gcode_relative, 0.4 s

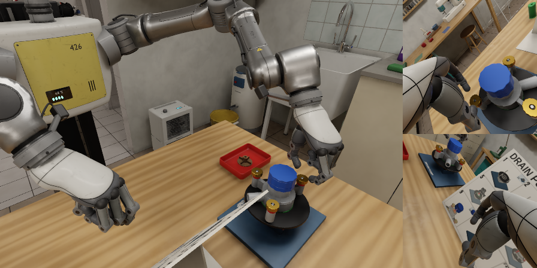R 601 -177 132, 0 0 -100, 90 43 0, 23, tips 15 24 122, 17 78 124, 7 47 80, -11 44 71. L 818 167 131, -1 0 -100, -88 47 1, 18, tips 16 -27 122, 18 -75 124, 7 -47 80, -11 -44 71. Base. Camera 899 -278 477, -55 65 -53, 76 65 0

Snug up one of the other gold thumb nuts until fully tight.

T1 G91 G1 X-0.4 Y-0.1 Z0.3 A0.0 B0.0 C0.0 S22.3
T2 G91 G1 X-0.5 Y-0.3 Z-0.8 A0.0 B0.0 C-0.1 S17.6
